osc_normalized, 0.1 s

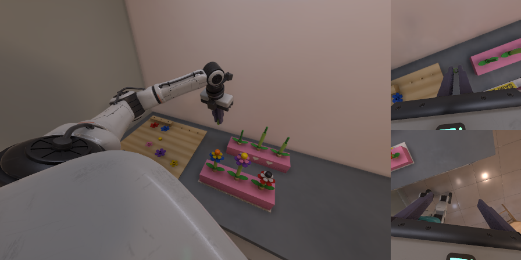R 366 -246 339, 0 0 -100, 0 -100 0, 128. L 560 423 158, 34 8 -94, 23 -97 0, 14. Base. Head 51 40. Camera 124 66 551, 48 60 -64, 78 -63 0

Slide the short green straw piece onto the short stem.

[0.000, 0.000, 0.000, 0.000, 0.000, 0.000, -1.00, 0.048, -0.126, 0.042, -0.002, -0.007, -0.047, 0.80, 0.000, 0.000, 0.000, 0.000, 0.000]
